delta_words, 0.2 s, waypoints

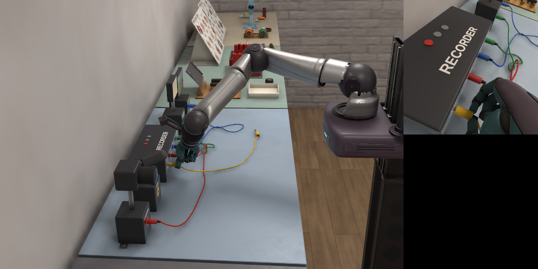R -118 823 1496, -36 92 -12, 11 17 98, 0, tips 13 38 106, 19 58 108, 6 44 72, -10 40 64, -21 39 58. Base. Camera 864, -2 42 91, 100 4 0

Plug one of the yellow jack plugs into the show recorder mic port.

R left 13 away 1 tipaway 0 open 1t506516490i502485491m500500497r500500497l501501497 B500500500
